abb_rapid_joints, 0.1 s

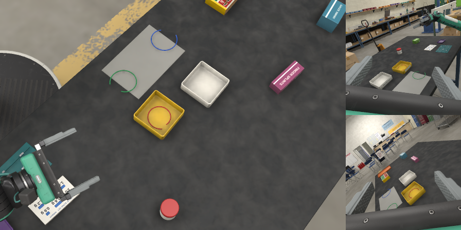R joints -26 47 49 124 -69 48 -16, 466 -465 252, 84 54 -7, 47 -79 -40, 110. L joints 37 22 3 102 109 -91 116, 572 194 297, 3 -100 -7, -92 0 -39, 110. Torso joints 587. Camera 575 -796 1235, 9 41 -91, 100 1 10
T_ROB_R: MoveAbsJ [-25.8,46.7,48.8,124.2,-69.0,47.6,-16.2], vmax, fine, tool0;
T_ROB_R: g_MoveTo 110.0;
T_ROB_L: MoveAbsJ [37.1,22.3,3.5,101.9,108.9,-90.8,116.1], vmax, fine, tool0;
T_ROB_L: g_MoveTo 110.0;
Set_torso [586.7];

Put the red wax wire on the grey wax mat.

T_ROB_R: MoveAbsJ [-25.8,46.5,48.6,124.2,-69.0,47.6,-16.5], vmax, fine, tool0;
T_ROB_L: MoveAbsJ [36.8,22.4,3.5,101.8,108.9,-90.8,115.8], vmax, fine, tool0;
Set_torso [598.9];
